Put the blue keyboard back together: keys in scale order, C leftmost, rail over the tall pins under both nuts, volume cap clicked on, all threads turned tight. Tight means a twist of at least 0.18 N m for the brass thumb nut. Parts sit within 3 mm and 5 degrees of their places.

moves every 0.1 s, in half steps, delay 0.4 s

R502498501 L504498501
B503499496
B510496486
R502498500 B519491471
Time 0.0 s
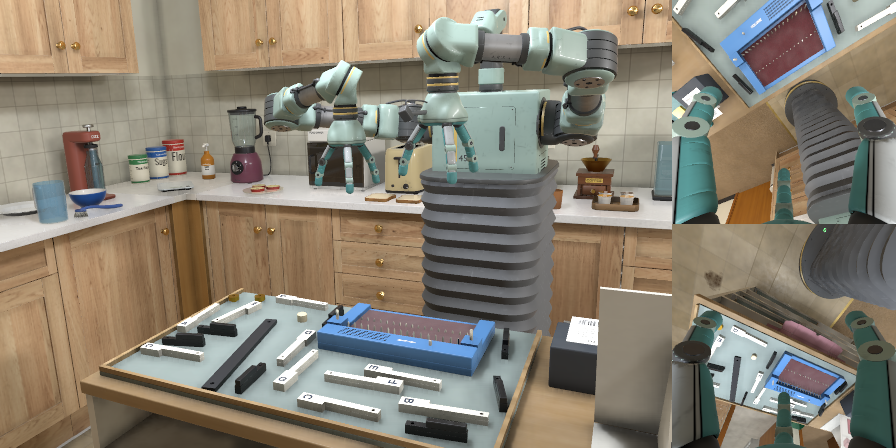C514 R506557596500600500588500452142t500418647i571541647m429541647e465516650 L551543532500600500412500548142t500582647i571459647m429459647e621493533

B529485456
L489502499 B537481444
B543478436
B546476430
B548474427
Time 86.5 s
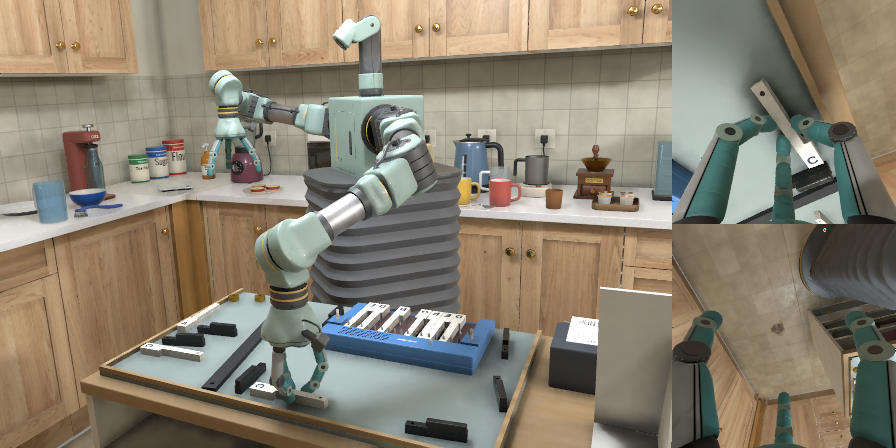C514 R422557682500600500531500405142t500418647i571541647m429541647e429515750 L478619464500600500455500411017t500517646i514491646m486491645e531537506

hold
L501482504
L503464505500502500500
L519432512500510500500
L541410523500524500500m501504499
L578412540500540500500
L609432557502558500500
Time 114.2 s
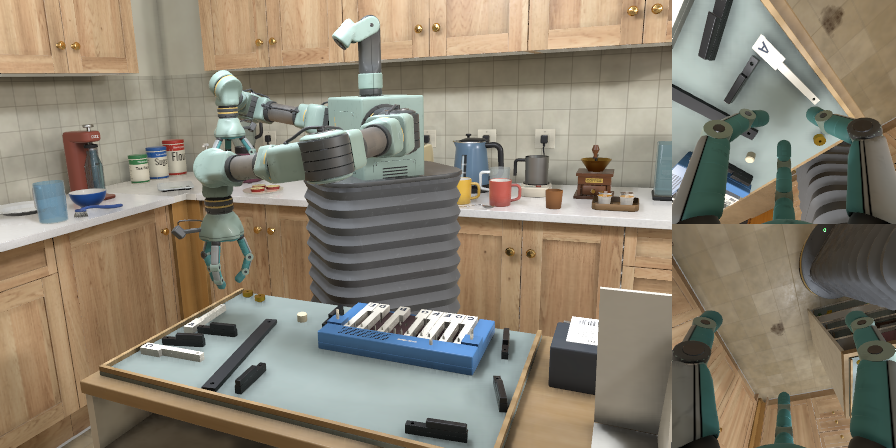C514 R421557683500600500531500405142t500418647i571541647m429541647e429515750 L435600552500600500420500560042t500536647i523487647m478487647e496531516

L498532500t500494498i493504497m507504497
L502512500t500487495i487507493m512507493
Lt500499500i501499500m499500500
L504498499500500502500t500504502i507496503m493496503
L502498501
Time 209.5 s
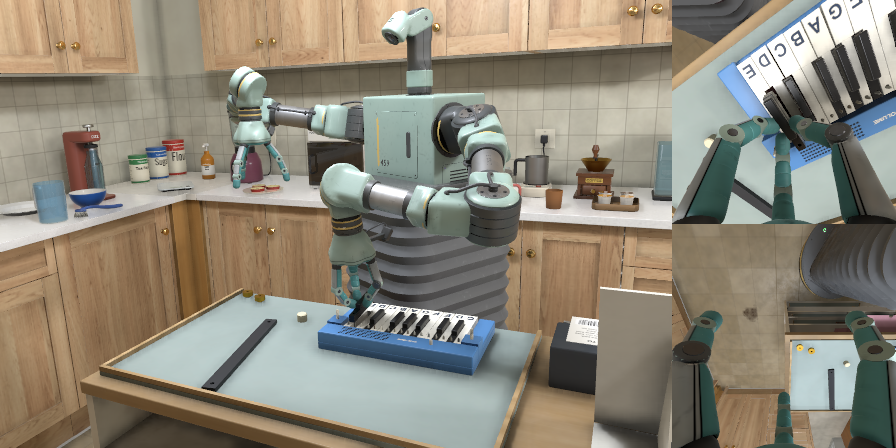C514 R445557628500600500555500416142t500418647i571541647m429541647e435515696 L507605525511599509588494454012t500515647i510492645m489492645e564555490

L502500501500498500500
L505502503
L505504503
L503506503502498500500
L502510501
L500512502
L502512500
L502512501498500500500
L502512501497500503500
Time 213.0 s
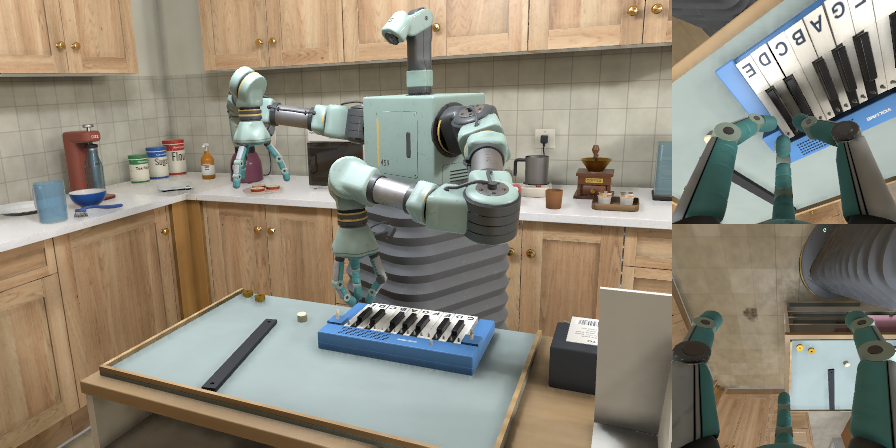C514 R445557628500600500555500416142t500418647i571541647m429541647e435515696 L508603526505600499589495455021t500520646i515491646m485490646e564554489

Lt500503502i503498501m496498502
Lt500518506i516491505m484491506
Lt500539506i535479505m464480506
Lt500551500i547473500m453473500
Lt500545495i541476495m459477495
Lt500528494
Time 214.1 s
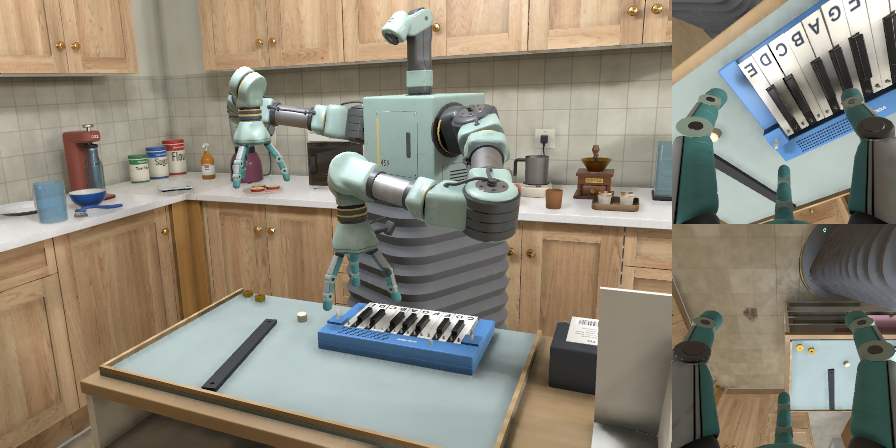C514 R445557628500600500555500416142t500418647i571541647m429541647e435515696 L508602526506600499589495455142t500580648i569460648m431461648e563553489

L414482476500496502500t500487500i490506500m510505500
L384486467500492502500t500490500i490505500m509505500
L367492462499490504500t500495500i491505500m509505500
L360494459499488504500t500496500i490505500m509505500
L358496462499486504500t500495500i490506500m509505500
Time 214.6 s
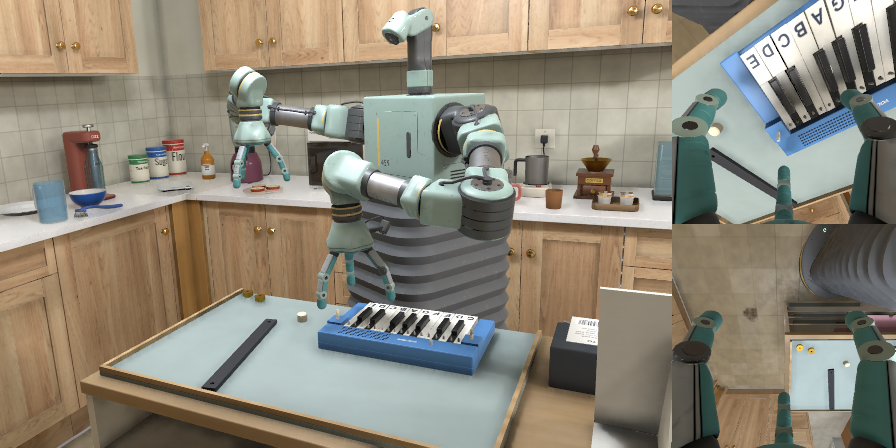C514 R445557628500600500555500416142t500418647i571541647m429541647e435515696 L504600525506600500590495456131t500573647i564463647m436463647e561552489

L360498461499486504500t500494500i491506500m509505500e392476548
L360506461498486507500t500493500i490506500m509506500e390474555
L364518460498486507500t500492500i490506500m509506500
L382548466500488506500t500492500i490506498m510506499e402502570
L406576472499488504500t500492500i490506493m510506495e417522572
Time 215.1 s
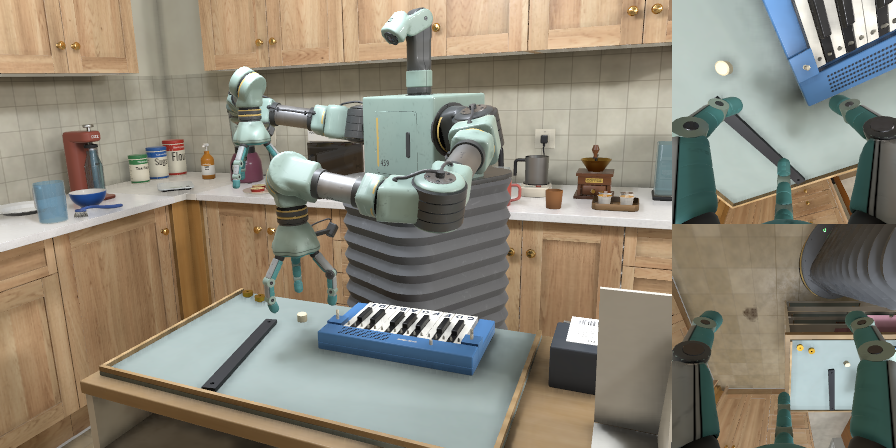C514 R445557628500600500555500416142t500418647i571541647m429541647e435515696 L476599517504600500593496463104t500563647i550471647m449470647e543550495

L442588484499492504500t500492500i489506489m510506491
L473582490t500492500i490505488m511506487
L495554497t500489494i496502494m504502494
L504526499t500488490i497501496m503502494
Lt500488488m502501497
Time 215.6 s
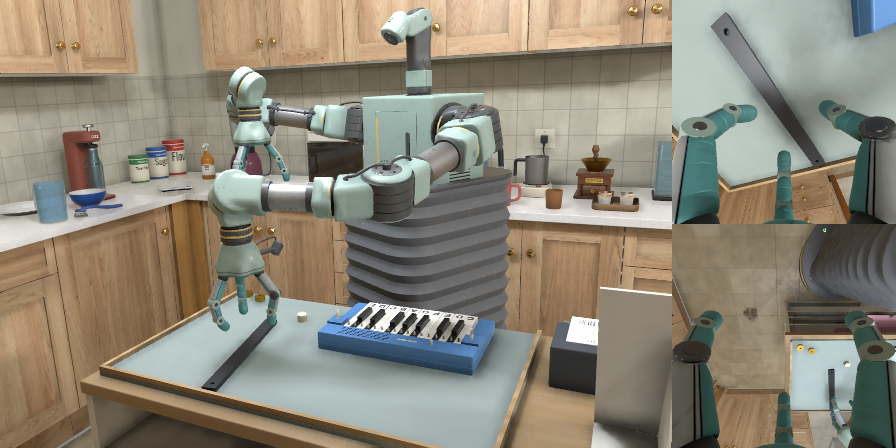C514 R445557628500600500555500416142t500418647i571541647m429541647e435515696 L451608510502600501596499471073t500551647i535480643m463479644e522547507

Lt500490494i497502497m504502497
Lt500490500i489507494m512507494
Lt500501501i501500500m500500499
L502504500500498500500t500501497i502499501m499499500
L502516500t500504497i506497503m494497503
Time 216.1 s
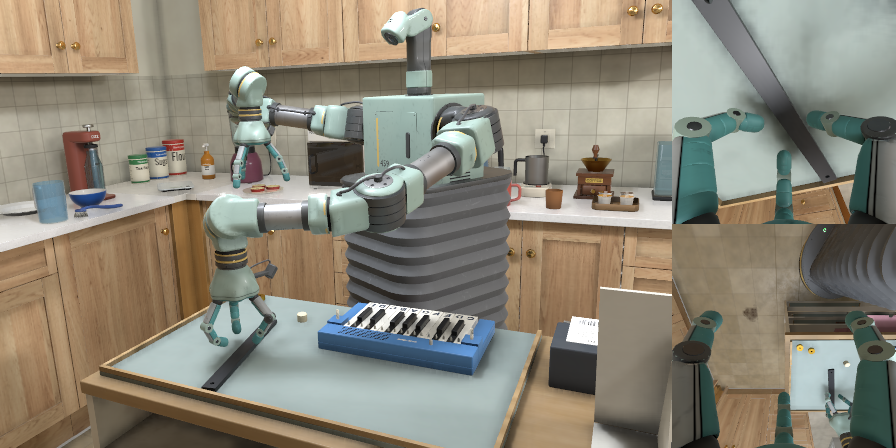C514 R445557628500600500555500416142t500418647i571541647m429541647e435515696 L449617509500600500596500472049t500534636i527484633m472484633e519553511

L504528499500496502500t500501497i503498501m497498501
L504536499t500500499
L504534499t500499499
L502528500
L502518501
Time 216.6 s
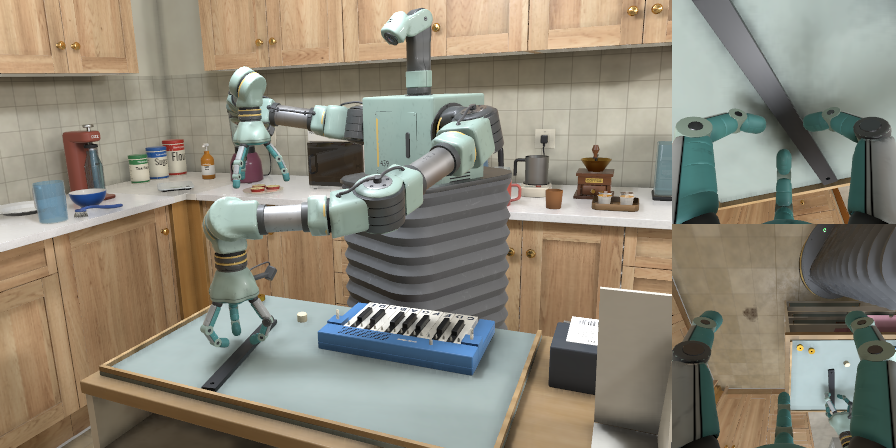C514 R445557628500600500555500416142t500418647i571541647m429541647e435515696 L448618509501600500596500473045t500532634i526485633m474485632e519553512

hold
hold
hold
Lt500496500i496503500m504502500
hold
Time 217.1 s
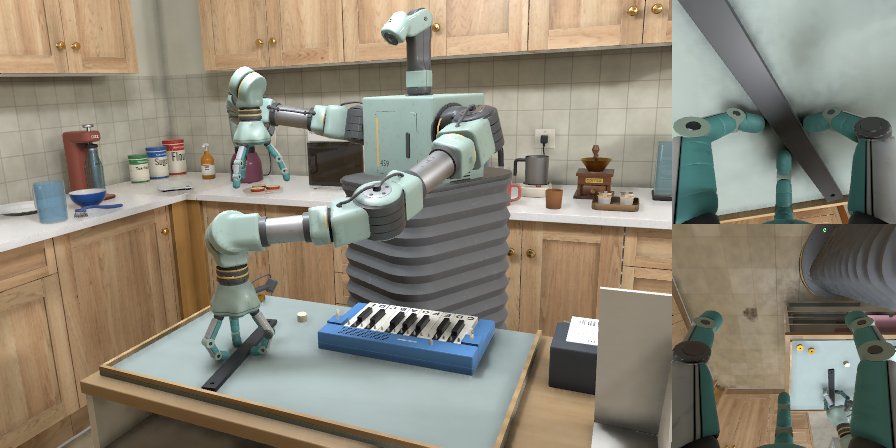C514 R445557628500600500555500416142t500418647i571541647m429541647e435515696 L448624509500600500597500474047t500532633i527484632m473484632e519557513

hold
Lt500496501i496502501m503502501
Lt500497500i499501500m501501500
Lt500496499i498501499m502502499
hold
Lt500497499i497501499m503502499
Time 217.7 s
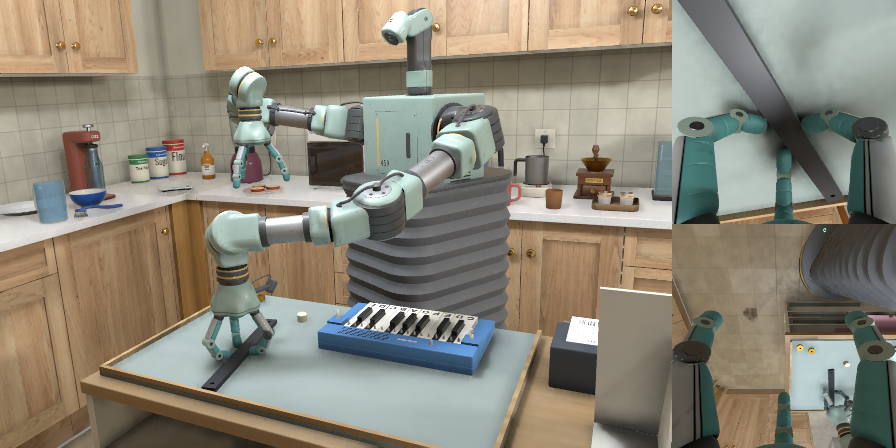C514 R445557629500600500555500416142t500418647i571541647m429541647e435515696 L448624509500600500597500474040t500529632i524486632m476486632e519557514

hold
hold
hold
hold
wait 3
L504488501t500497500i500502500
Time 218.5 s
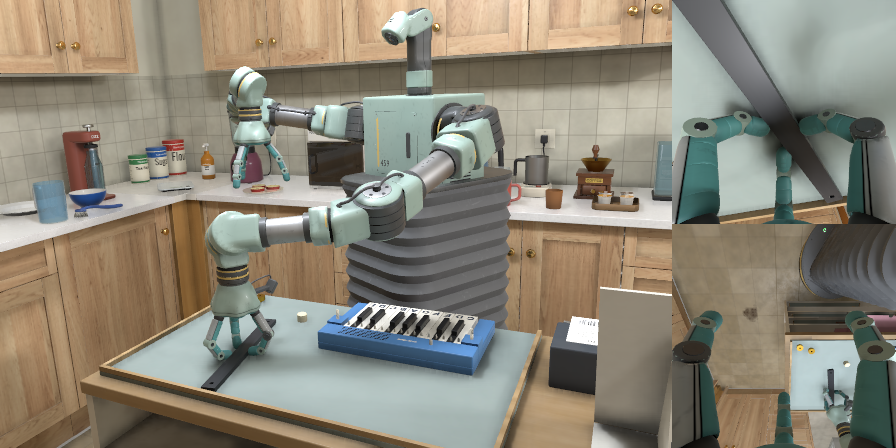C514 R445557629500600500555500416142t500418647i571541647m429541647e435515696 L448624509500600500597500474035t500527631i521487631m478487631e519557514

L504470501500502500500
L506434500500512500500
L516400500498526500500t500497499i498502499m502502499
L551390499499546502500
R506496500 L591400500499564502500
L628434499500582502500
L646462498500594500500
L655484500498602500500
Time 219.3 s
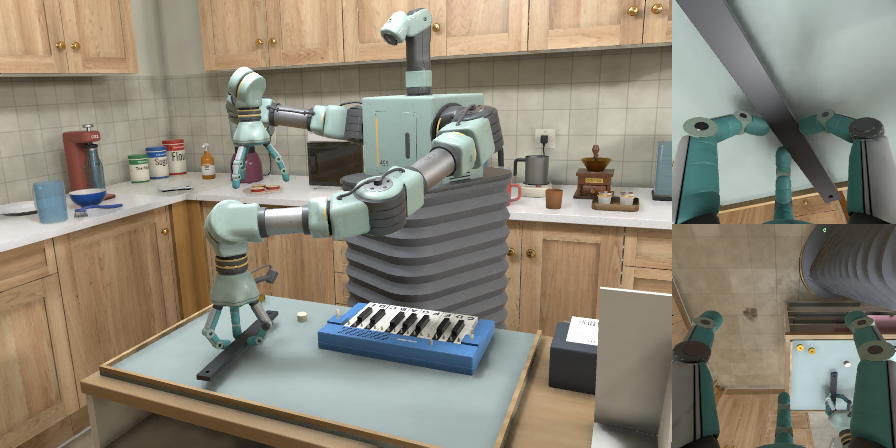C514 R445557628500600500555500416142t500418647i571541647m429541647e435515696 L449617509500600500595500469034t500526632i522487632m479487631e520553511

L657494500498606499500
L657498500496608499500i499502500m501502500
L657498502498608499500
L657498502498604500500m500502500
L657498502498600500500i500502499
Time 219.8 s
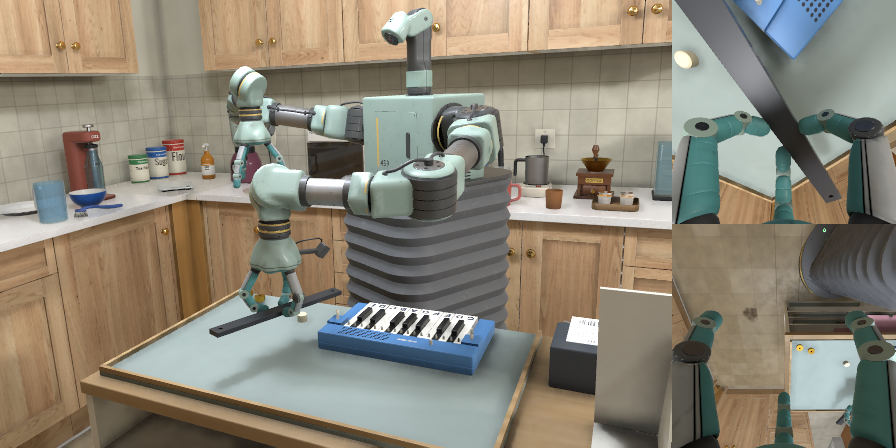C514 R446557628500600500555500416142t500418647i571541647m429541647e435515696 L472603509498600499565501424034t500526632i521487631m479487631e542544494

L657502500496590499500
L651506501496578499500i501501500m499502500
L624514502498558499500t500498499
L589522502500538498500
L550520502
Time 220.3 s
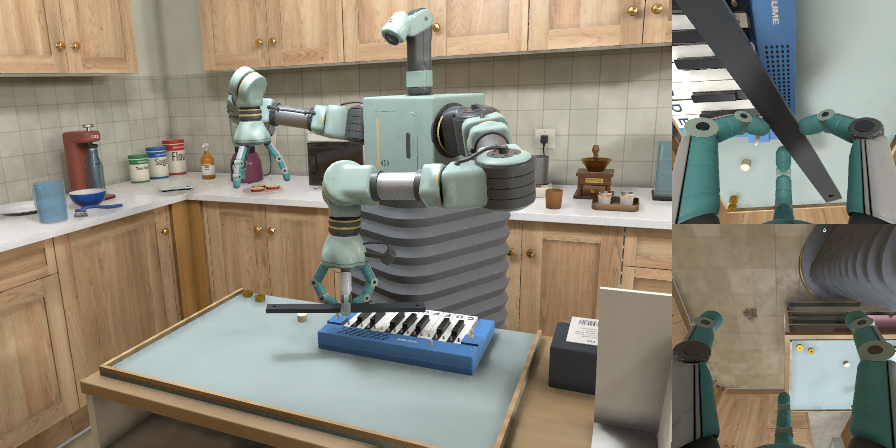C514 R445557628500600500555500416142t500418647i571541647m429541647e435515696 L503603508496600498495498400034t500526632i521487632m479487632e572540485

hold
Lt500497499m500501499
hold
hold
Li500502500
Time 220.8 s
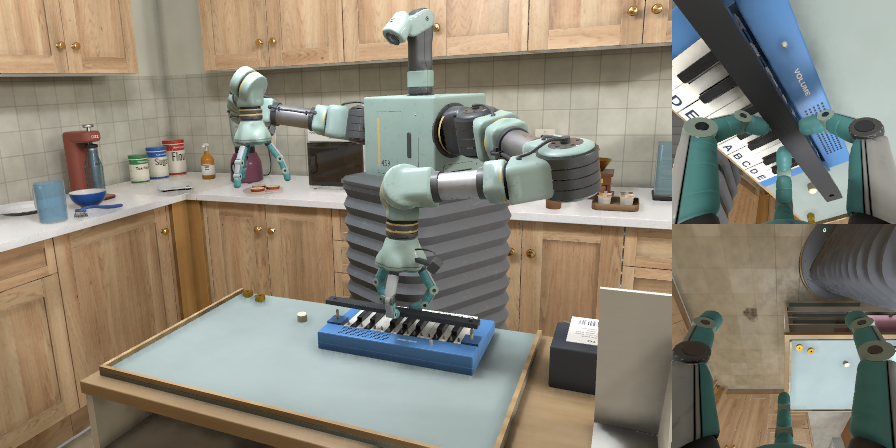C514 R446557628500600500555500416142t500418647i571541647m429541647e435515696 L527607509496600498456497410035t500526632i522487632m478487632e595537486

L500496502498500500500i499502499m501502500
L500494502495498503500t500497499
L499496502493496504500
L500498502494498501500
L500502502496500501500
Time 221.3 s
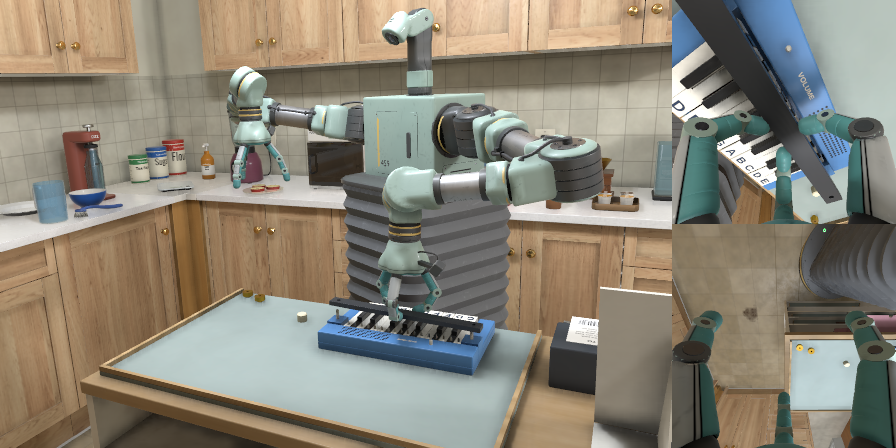C514 R446557628500600500555500416142t500418647i571541647m429541647e435515696 L527608508496600498456497410035t500526632i522487632m478487632e595537486

L500502502498504500500i500501500m500502500
L500502502500504500500t500498499
L502500501500504500500
L502500501i501501500m500501499
L502500501500502498500
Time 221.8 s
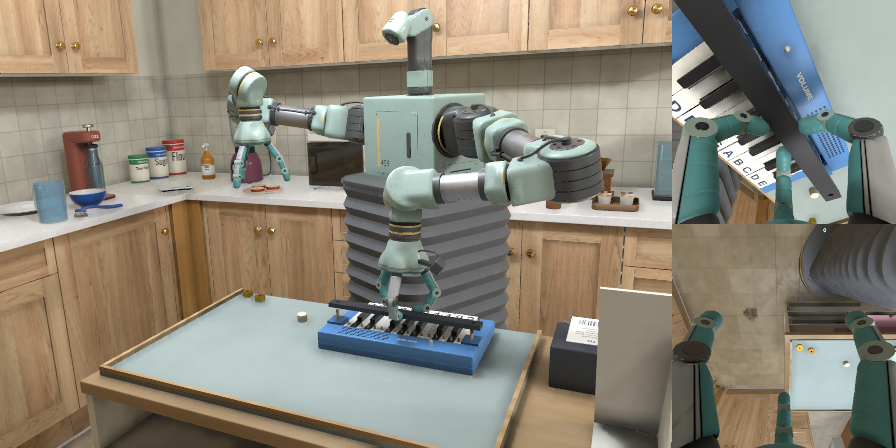C514 R445557628500600500555500416142t500418647i571541647m429541647e435515696 L527608508495600495457493410034t500526633i522487632m478487632e595537486

L500502502497500497500
L500502502
L499502502497498497500t500497499i500501500
L500500502500496498500i499502499
L500500502500496498500m501502499
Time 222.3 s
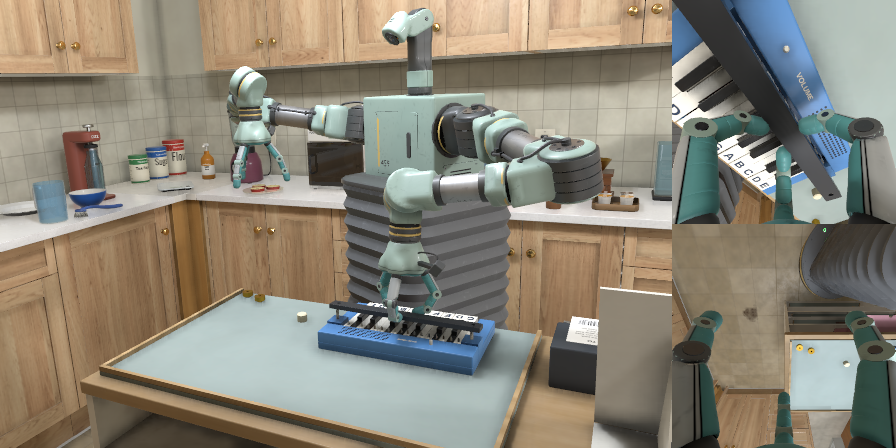C514 R446557628500600500555500416142t500418647i571541647m429541647e435515696 L527608508495600495455493411035t500526633i522487632m478487632e595538486

L502500501500496498500
L502502501
L502502501
L502502501500502500500
L502502501
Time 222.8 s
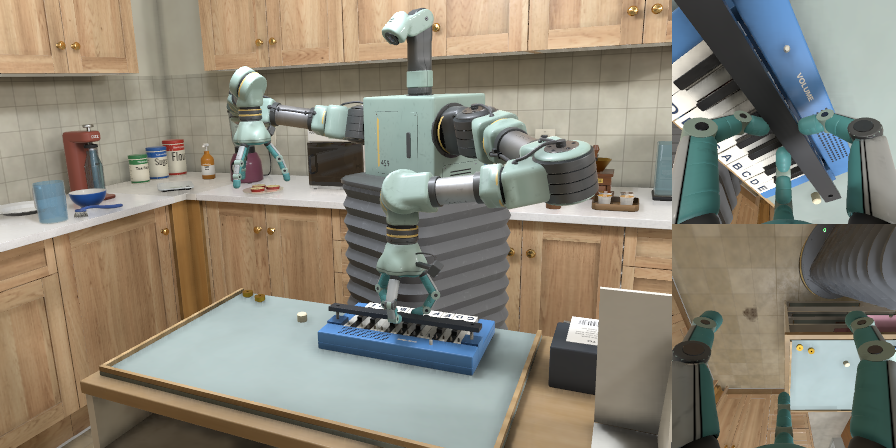C514 R445557628500600500555500416142t500418647i571541647m429541647e435515696 L527609508497600494456493410035t500526633i522487632m478487632e593538486

L502502501500504500500
hold
hold
hold
L502502501
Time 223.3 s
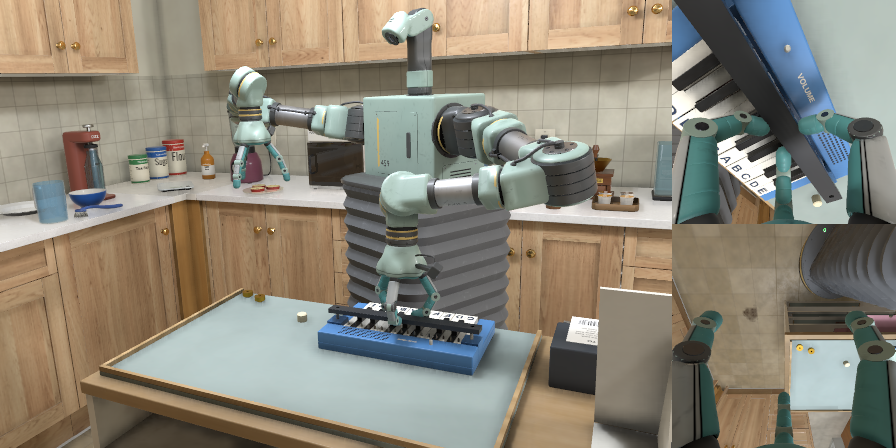C514 R445557628500600500555500416142t500418647i571541647m429541647e435515696 L527610508498600494456493410035t500526633i522487632m478487632e592539486

L502506501
L502510501500498500500
L502510501
L502508501
Lt500498499i499501500m501501500
Lt500499500i500501500
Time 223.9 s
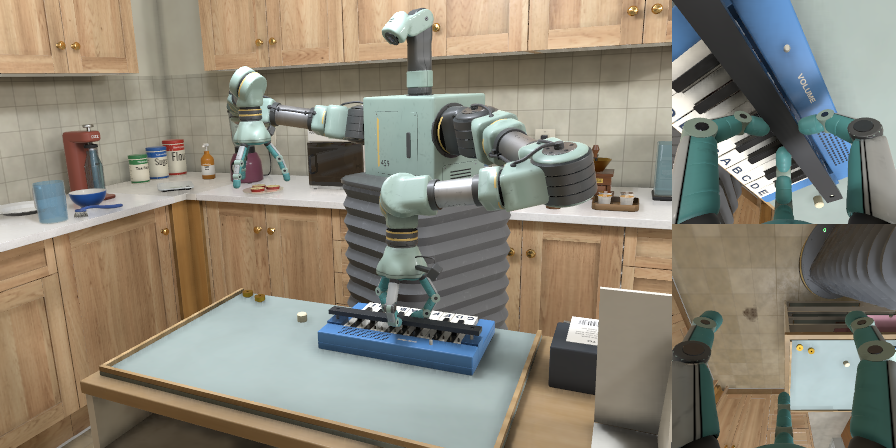C514 R445557628500600500555500416142t500418647i571541647m429541647e435515696 L527611508498600494455493411034t500526633i521487632m478487632e592539486

L502500501500502500500t500501500i501500500m499500500
Lt500502500i502499500m498499500
Lt500504500i504498500m497498500
Lm497498500
L500496502m498499500
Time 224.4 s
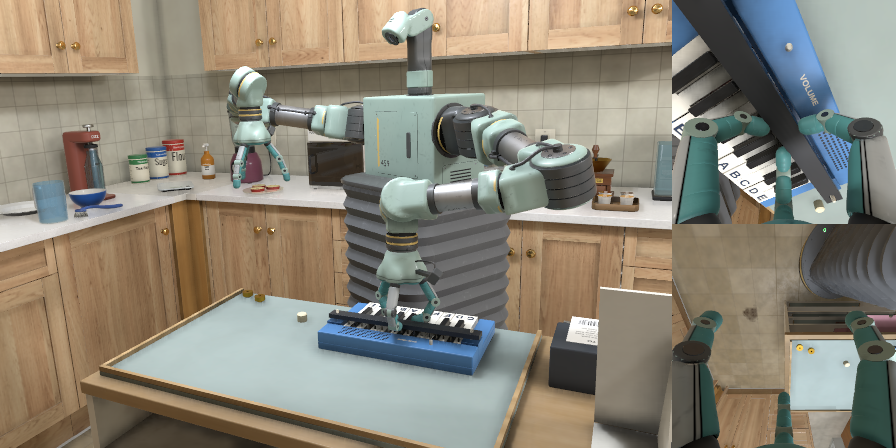C514 R445557628500600500555500416142t500418647i571541647m429541647e435515696 L527613508498600494456493411035t500526633i521487632m478487632e592540486

Li502500500m498500500
hold
hold
hold
hold
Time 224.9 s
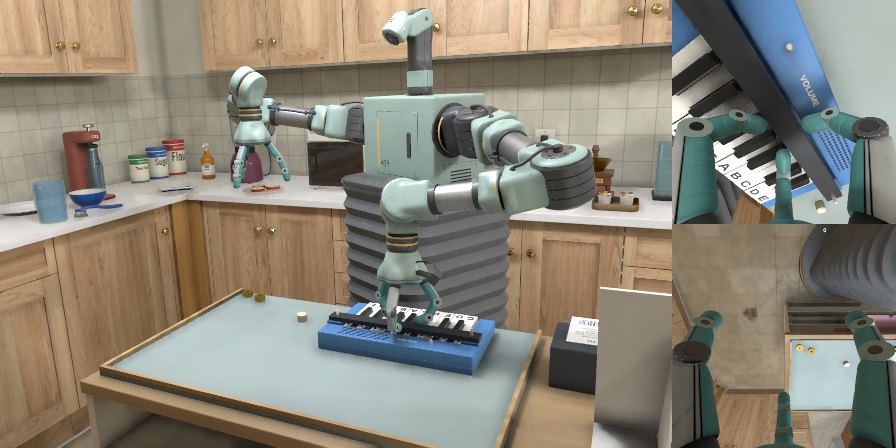C514 R446557628500600500555500416142t500418647i571541647m429541647e435515696 L527613508498600494455494411043t500530633i525485632m475485632e592540486

hold
L485476516t500495499i496502500m504502500
L467458533500502500500
L434454564500508500500
L407468588500514500500t500497498i496502498m504502498
L387482607501520498500t500499500i499501500m501501500e327510511
L378490613501524498500t500498499i496503498m504503498
L377494616501528498500t500500501i501500501m500500501
L379498617502530500500t500498499i497502499m503502499
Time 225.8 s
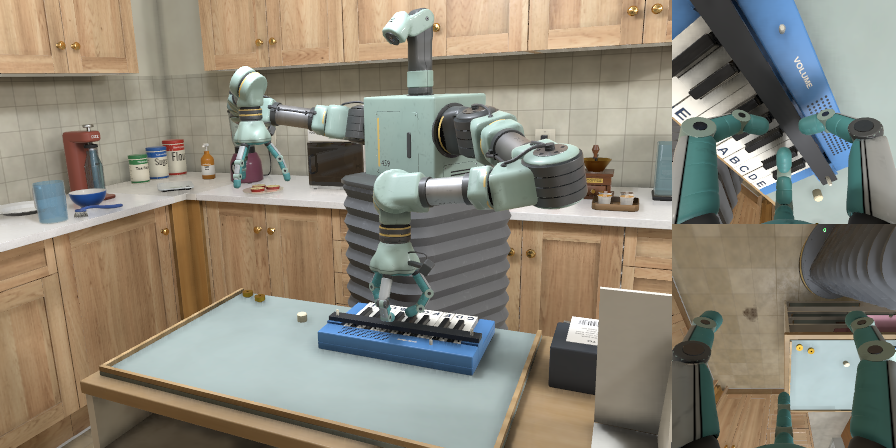C514 R446557628500600500555500416142t500418647i571541647m429541647e435515696 L523608513498600494454493411036t500526632i523487632m477487632e586539485

L379498617504532499500t500501501i502499502m498499502
L380498615504532499500
L380498615504532499500
L380498613504532499500
L379498615504530499500
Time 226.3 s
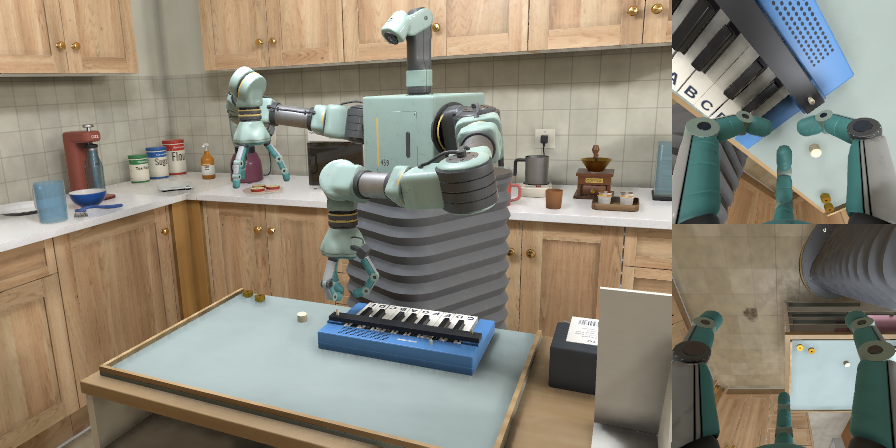C514 R445557628500600500555500416142t500418647i571541647m429541647e435515696 L498606535499600495440495420031t500524632i520489631m480489631e550542490

L378498613504528499500
L380508613504526501500
L388522605502524501500
L417542581502518501500
L449556550
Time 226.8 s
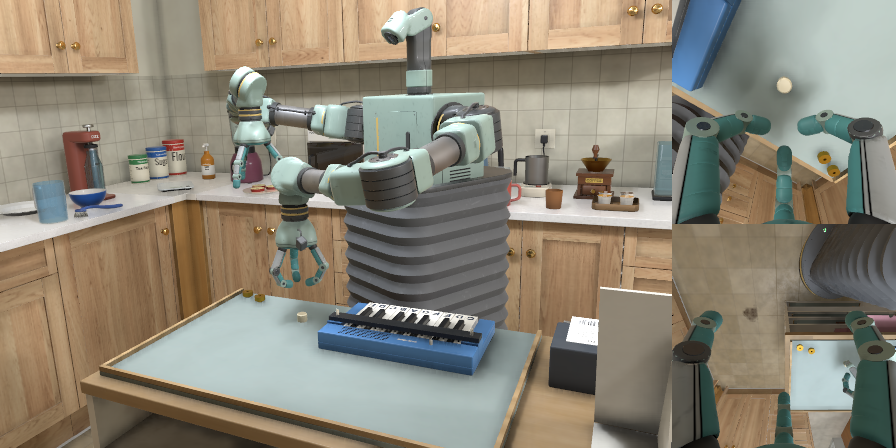C514 R445557628500600500555500416142t500418647i571541647m429541647e435515696 L473607558500600498423498436033t500525632i522488633m478488633e520542508

L479546522500506502500
L495528505500502502500
hold
hold
hold
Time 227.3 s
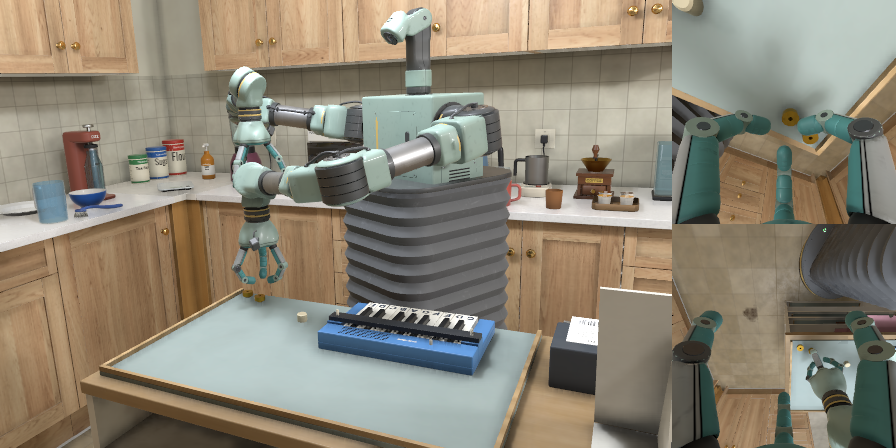C514 R445557629500600500555500416142t500418647i571541647m429541647e435515696 L451612578500600499414500449033t500525632i522488633m478488633e502545530

hold
hold
hold
L505496497
hold
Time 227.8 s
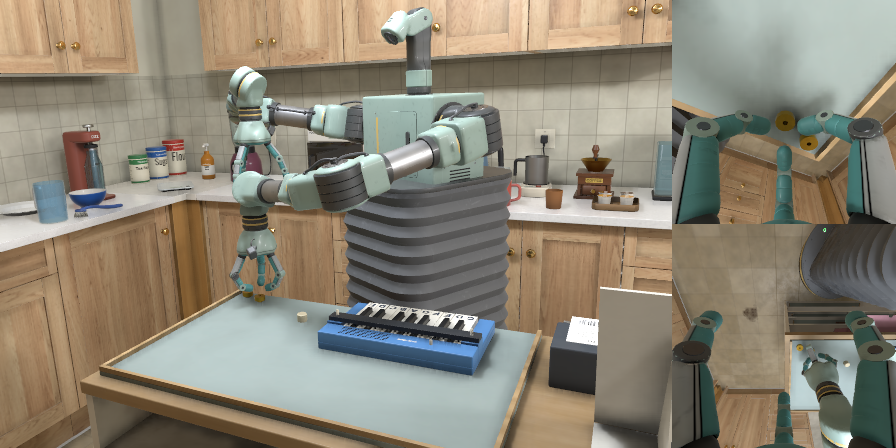C514 R445557628500600500555500416142t500418647i571541647m429541647e435515696 L450616578500600500414500449033t500525632i522488633m478488633e502547531

hold
hold
hold
L502510500
L500520500
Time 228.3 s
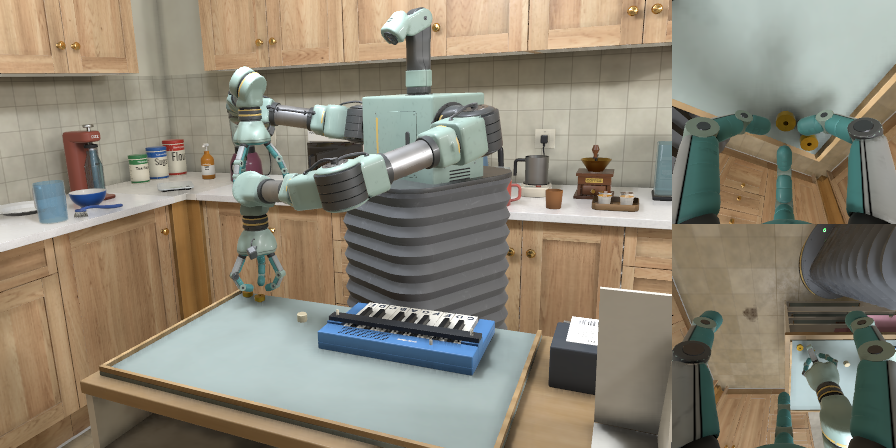C514 R445557628500600500555500416142t500418647i571541647m429541647e435515696 L451616578500600500414500449033t500525632i522488633m478488633e502547531

L500532500
L500532500
L500528500
L502522500
hold
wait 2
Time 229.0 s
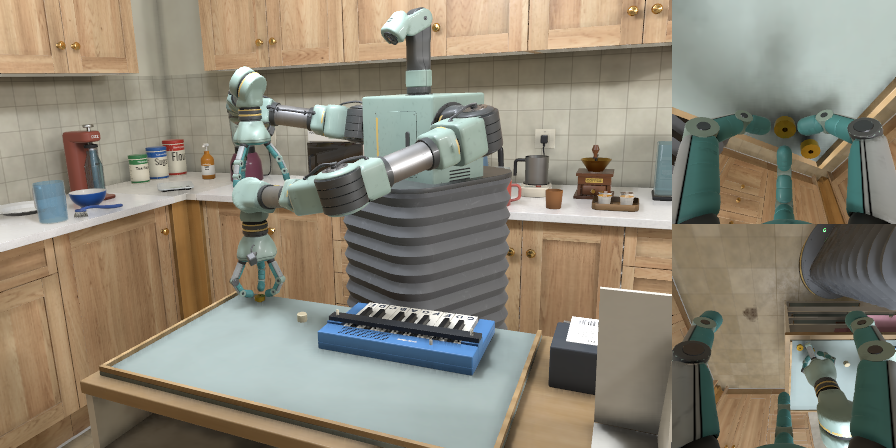C514 R445557628500600500555500416142t500418647i571541647m429541647e435515696 L450620578500600500414500449033t500525632i522488633m478488633e502550532

Lt500495500i496502500m504502500
Lt500494500i495502500m505502500
Li495502500m505502500
Lt500497500i496502500m504502500
Lt500501500i498501499m502501499
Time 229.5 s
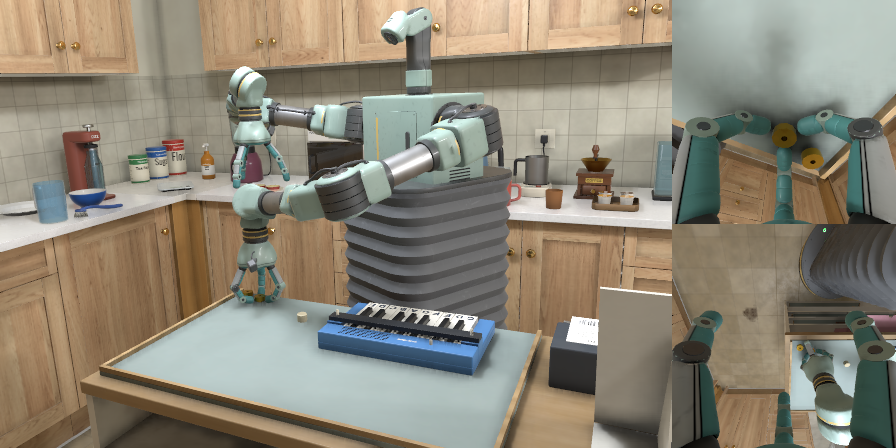C514 R445557628500600500555500416142t500418647i571541647m429541647e435515696 L450624578500600500414500449033t500525632i522488633m478488633e502552533

Lt500499498i496503497m504503497
Lt500498498i495503496m505503496
hold
Lt500496499
Li496502498m504502498
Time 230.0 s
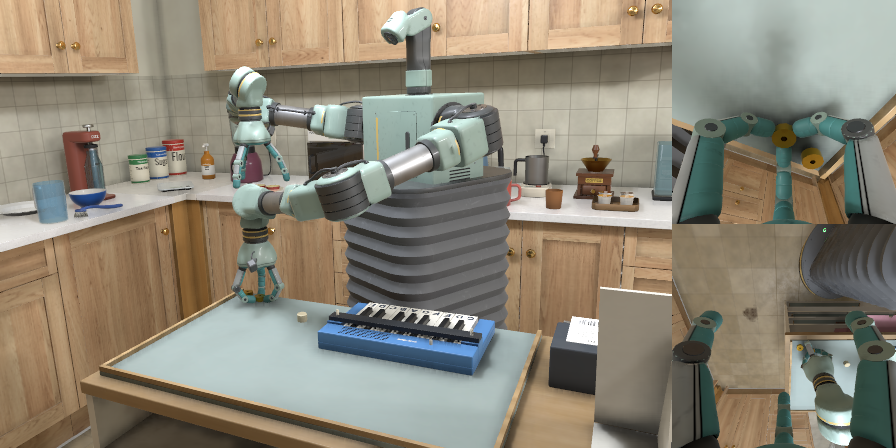C514 R445557628500600500555500416142t500418647i571541647m429541647e435515696 L450624578500600500414500449023t500520633i517490633m483490633e502552533

hold
Li496503498
Lt500497498
hold
hold
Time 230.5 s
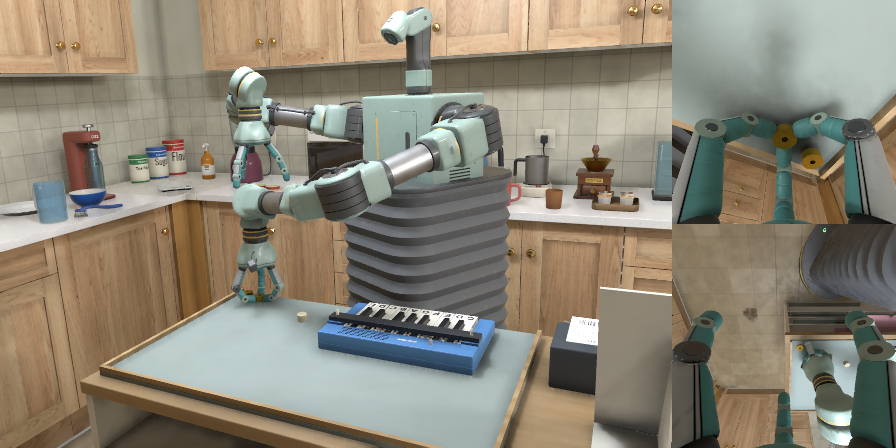C514 R445557628500600500555500416142t500418647i571541647m429541647e435515696 L450624578500600500414500449020t500519632i516491632m484491631e503552533

hold
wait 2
L502482500
L504460499500498500500
L511422493500488500500
L525396483500474500500
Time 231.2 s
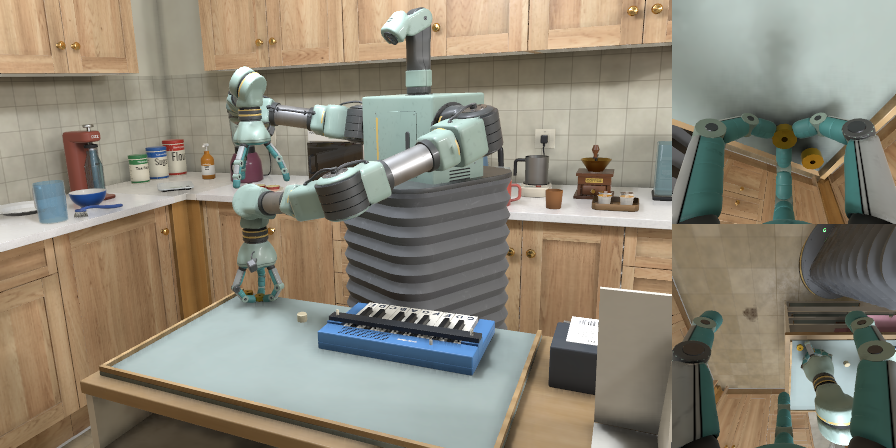C514 R445557628500600500555500416142t500418647i571541647m429541647e435515696 L450624578500600500414500449020t500519632i516491632m484491632e503552533

L552394460500456500500
L583414436502442500500
L608446415502428500500
L622472403502420500500e600518390
L625490400500412500500
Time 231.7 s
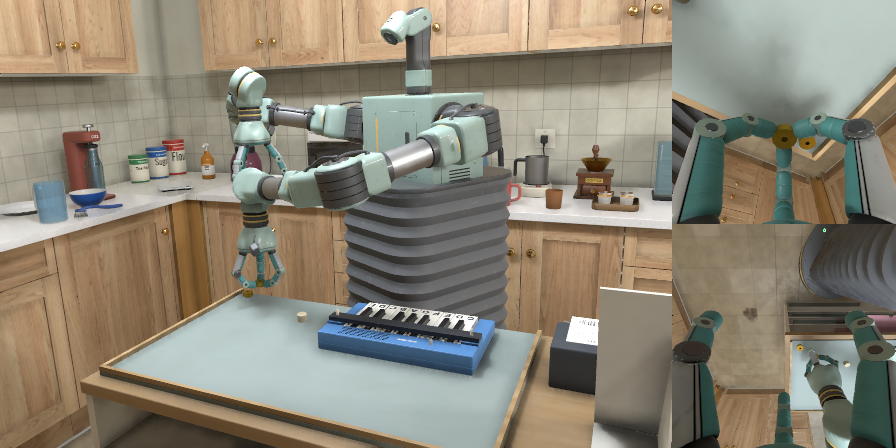C514 R445557629500600500555500416142t500418647i571541647m429541647e435515696 L452612577500600499418499442020t500519632i516491632m484491632e503546530

L627496398500408498500
L625498400500402498500m503503499
L625498400500398498500
L625498400500394500500
L627498400500392500500
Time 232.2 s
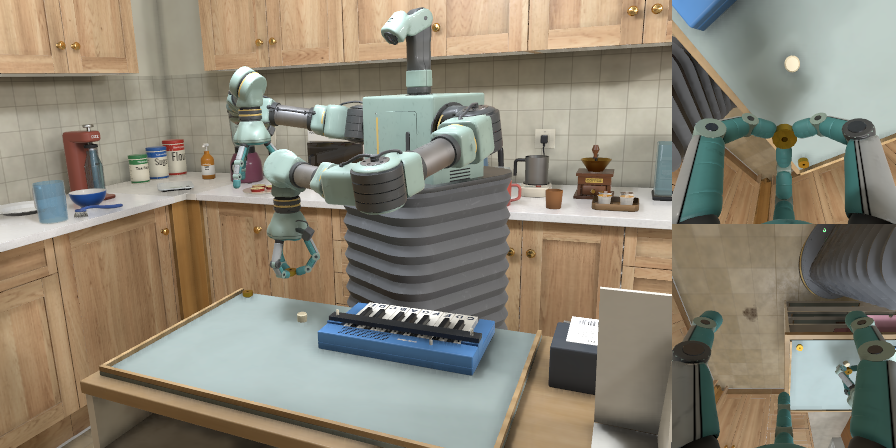C514 R445557628500600500555500416142t500418647i571541647m429541647e435515696 L473603559499600500459500409020t500519632i516491632m484491632e519544509

L627498400500392500500
L627498400500392498500
L625498400500394498500
L625498400500396498500
L625498400500400500500
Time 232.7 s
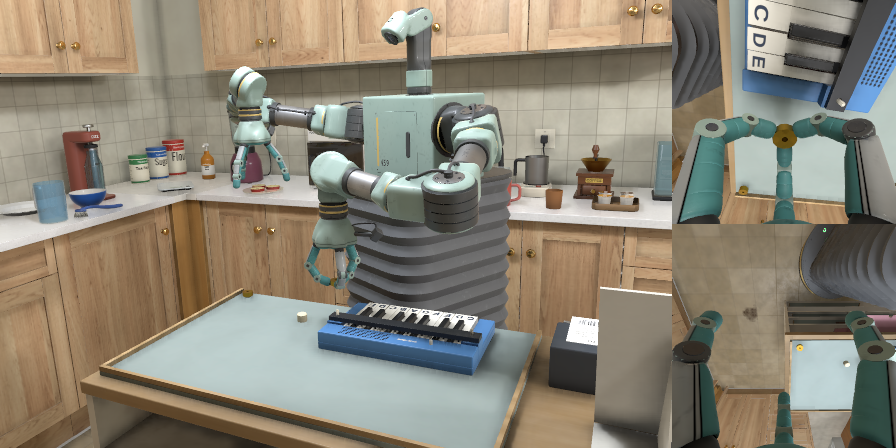C514 R445557628500600500555500416142t500418647i571541647m429541647e435515696 L499603539499600500530500405020t500519632i516491632m484491632e548550493

L625498400500404500500i497504499m504503498
L625498400500410500500
L625498400500416498500
L625500400500426498500
L620504404500434498500
